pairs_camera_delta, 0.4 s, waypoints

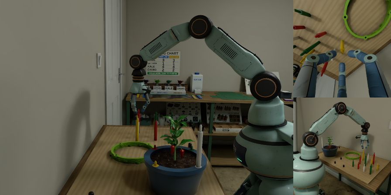R -47 65 1307, -2 98 18, -99 1 -14, 34, tips 0 -25 147, 22 13 146, -22 12 147. Base. Camera 1257, 2 -98 -19

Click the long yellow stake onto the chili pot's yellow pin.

position x=-3 y=+40 z=+7 rotation rx=+0.3 ry=+0.2 rz=+0.2 grip=+1 thumb thumb_x=+0 thumb_y=+1 thumb_z=+0 index index_x=+0 index_y=+0 index_z=+0 middle middle_x=+0 middle_y=+0 middle_z=+0 | base forward=+0 left=+0 turn_left=+0.0
